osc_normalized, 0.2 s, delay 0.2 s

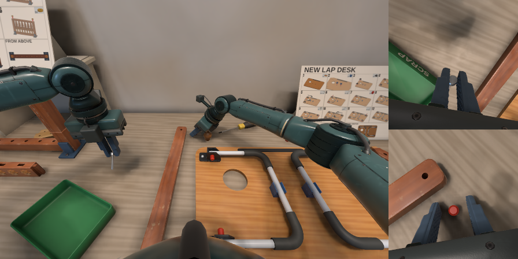R 630 -5 17, 28 50 -82, 87 -49 0, 39. L 398 227 141, 0 -1 -100, 12 -99 1, 12. Base. Head 0 40. Camera 114 0 459, 77 0 -64, 0 -100 0

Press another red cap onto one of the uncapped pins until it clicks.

[-0.001, 0.002, 0.001, 0.000, 0.000, 0.000, 1.00, 0.000, 0.000, 0.000, 0.000, 0.000, 0.000, 0.99, 0.000, 0.000, 0.000, 0.000, 0.000]
